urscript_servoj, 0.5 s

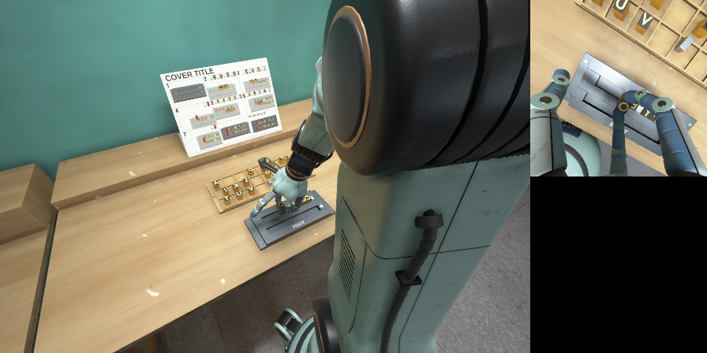R joints 48 -5 135 34 40 39, 253 -201 68, 25 7 -96, -36 -92 -16, 64, tips 0 -82 147, 16 9 147, -16 9 147. Torso joints 204. Base. Camera 27 146 577, 45 -57 -69, -78 -62 0
servoj([0.8361, -0.0806, 2.3585, 0.5914, 0.7037, 0.6883])
rq_move(141)
set_thumb([0.000, -0.082, 0.147])
set_index([0.016, 0.009, 0.147])
set_middle([-0.016, 0.009, 0.147])
set_torso([0.204])
set_base([0.000, 0.000, 0.0000])

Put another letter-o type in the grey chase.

servoj([0.8447, -0.0607, 2.3672, 0.6304, 0.6936, 0.6424])
rq_move(168)
set_index([0.006, 0.009, 0.143])
set_middle([-0.006, 0.008, 0.143])
